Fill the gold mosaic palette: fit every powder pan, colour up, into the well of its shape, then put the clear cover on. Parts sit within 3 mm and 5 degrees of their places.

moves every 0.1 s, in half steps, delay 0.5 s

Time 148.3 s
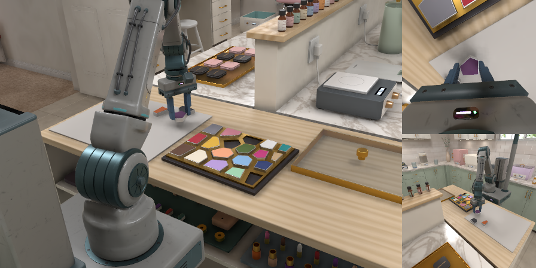C528 R480645545501600499414500448045e476537473

R573502425498528501500
R569504430500526500500
R557506441500522500500
R545508454500518500500
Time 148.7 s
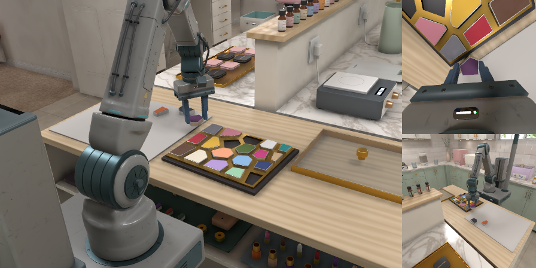C528 R494643530500600499406500465045e479531462

R529508470499512498500
R518506482499506498500
R509504492
hold
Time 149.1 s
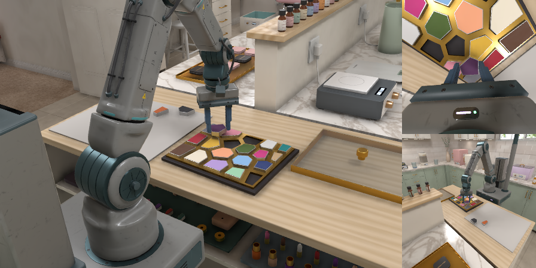C528 R510643514500600499401499486045e481527453

hold
hold
R500506500
R500514500
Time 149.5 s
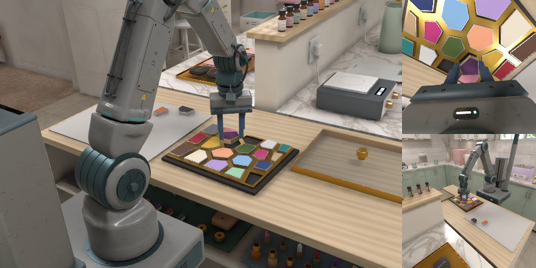C528 R517645506500600499400500496045e483527451

R500516500
R500514500
R500512500
R500510500
R500506500
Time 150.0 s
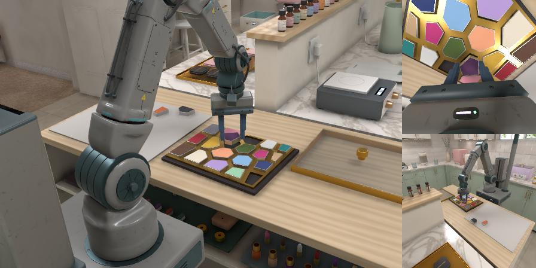C528 R517646506500600499400500496045e484528451

hold
hold
R500502500500500500510
R500502500500500500504
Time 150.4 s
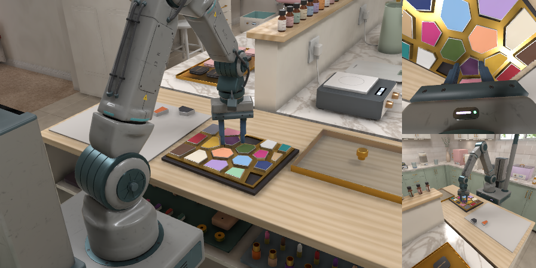C528 R517649506500600499400500496045e485528452

R500492500
R499476498
R495468507
R488472520
